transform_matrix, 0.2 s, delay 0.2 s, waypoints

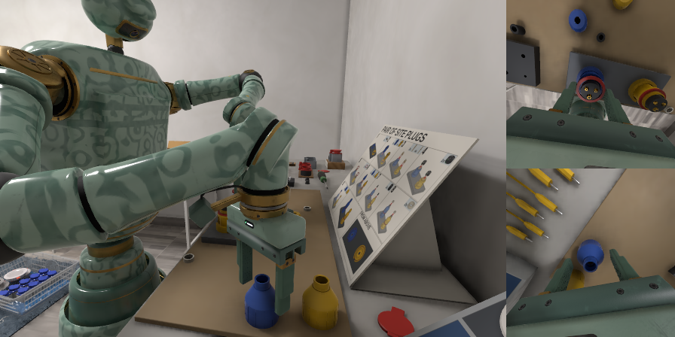R 524 -302 55, 0 0 -100, -77 64 0, 69. L 403 63 89, 0 0 -100, 0 -100 0, 51. Camera 572 -614 303, -19 96 -22, 98 19 -1
right matrix: -0.637 -0.771 -0.005 0.524 -0.771 0.637 0.000 -0.302 0.003 0.004 -1.000 0.055; gripper: 0.069
left matrix: 1.000 0.001 -0.003 0.403 0.001 -1.000 -0.004 0.063 -0.003 0.004 -1.000 0.089; gripper: 0.051

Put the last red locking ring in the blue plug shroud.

right matrix: -0.637 -0.771 -0.002 0.525 -0.771 0.637 -0.001 -0.302 0.002 0.001 -1.000 0.030
left matrix: 1.000 -0.013 -0.002 0.403 -0.013 -1.000 -0.001 0.063 -0.002 0.001 -1.000 0.078; gripper: 0.041
